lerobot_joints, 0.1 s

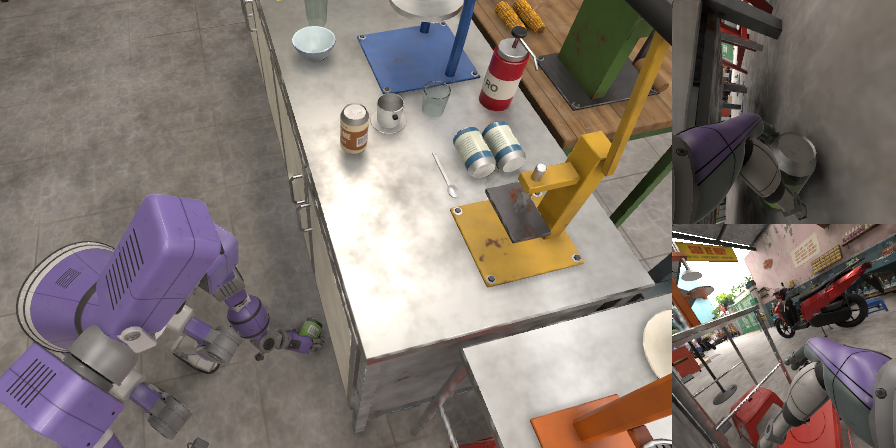R joints 61 16 -9 144 18 -79 74, 584 -85 655, 47 73 -50, 87 -46 15, 96, tips 15 -12 123, 21 106 124, 4 106 125, -13 107 122. L joints 35 13 -26 45 -73 -44 81, 312 346 37, -13 64 -76, -99 -10 9, 88, tips 15 4 125, 21 -98 126, 4 -100 125, -12 -98 122. Torso joints 7. Camera 703 -108 1694, -28 47 -84, 86 51 0
{"right_j1.pos": 60.6, "right_j2.pos": 16.2, "right_j3.pos": -9.1, "right_j4.pos": 143.8, "right_j5.pos": 17.8, "right_j6.pos": -79.3, "right_j7.pos": 74.0, "right_grip.pos": 100, "right_thumb_x.pos": 14.9, "right_thumb_y.pos": -12.0, "right_thumb_z.pos": 123.1, "right_index_x.pos": 21.1, "right_index_y.pos": 105.6, "right_index_z.pos": 124.2, "right_middle_x.pos": 3.9, "right_middle_y.pos": 106.3, "right_middle_z.pos": 125.3, "right_ring_x.pos": -12.5, "right_ring_y.pos": 106.7, "right_ring_z.pos": 121.6, "left_j1.pos": 35.2, "left_j2.pos": 13.1, "left_j3.pos": -25.9, "left_j4.pos": 45.2, "left_j5.pos": -73.0, "left_j6.pos": -43.7, "left_j7.pos": 81.3, "left_grip.pos": 92, "left_thumb_x.pos": 14.9, "left_thumb_y.pos": 3.7, "left_thumb_z.pos": 125.0, "left_index_x.pos": 20.5, "left_index_y.pos": -98.5, "left_index_z.pos": 125.8, "left_middle_x.pos": 4.4, "left_middle_y.pos": -100.4, "left_middle_z.pos": 125.5, "left_ring_x.pos": -12.2, "left_ring_y.pos": -98.1, "left_ring_z.pos": 121.6, "t1.pos": 6.9}

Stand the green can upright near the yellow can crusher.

{"right_j1.pos": 60.6, "right_j2.pos": 16.2, "right_j3.pos": -9.1, "right_j4.pos": 143.8, "right_j5.pos": 17.8, "right_j6.pos": -79.3, "right_j7.pos": 74.0, "right_grip.pos": 100, "right_thumb_x.pos": 14.9, "right_thumb_y.pos": -12.0, "right_thumb_z.pos": 123.1, "right_index_x.pos": 21.1, "right_index_y.pos": 105.6, "right_index_z.pos": 124.3, "right_middle_x.pos": 3.9, "right_middle_y.pos": 106.3, "right_middle_z.pos": 125.3, "right_ring_x.pos": -12.6, "right_ring_y.pos": 106.7, "right_ring_z.pos": 121.6, "left_j1.pos": 35.2, "left_j2.pos": 13.1, "left_j3.pos": -25.8, "left_j4.pos": 45.4, "left_j5.pos": -72.9, "left_j6.pos": -43.6, "left_j7.pos": 81.0, "left_grip.pos": 73, "left_thumb_x.pos": 14.9, "left_thumb_y.pos": -13.3, "left_thumb_z.pos": 125.9, "left_index_x.pos": 20.5, "left_index_y.pos": -88.5, "left_index_z.pos": 126.8, "left_middle_x.pos": 4.4, "left_middle_y.pos": -94.4, "left_middle_z.pos": 125.5, "left_ring_x.pos": -12.3, "left_ring_y.pos": -97.5, "left_ring_z.pos": 121.6, "t1.pos": 6.9}
